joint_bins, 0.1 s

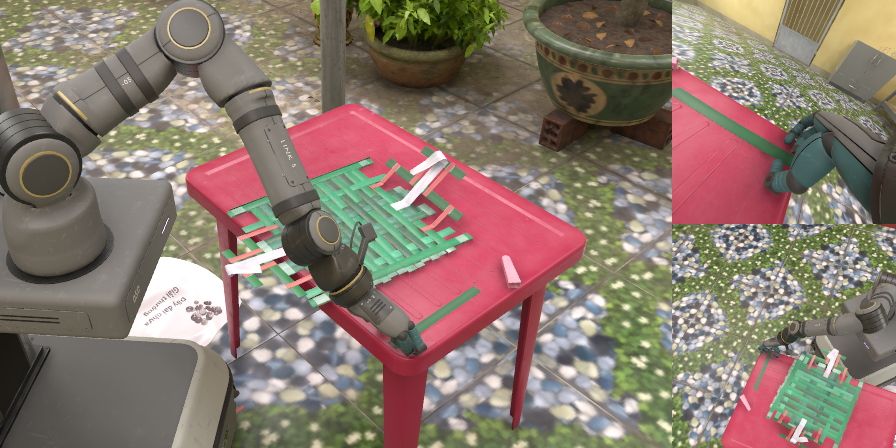R joints 139 -61 129 111 -44 -22 123, 558 -42 505, 25 25 -93, 71 -71 0, 16, tips 14 20 90, 14 59 91, 5 37 62. Torso joints 252. Camera 524 -772 1301, -7 78 -62, 100 8 0

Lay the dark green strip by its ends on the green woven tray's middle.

128 128 128 129 129 127 128 41 128 131 128 128 126 128 128 128 128 128
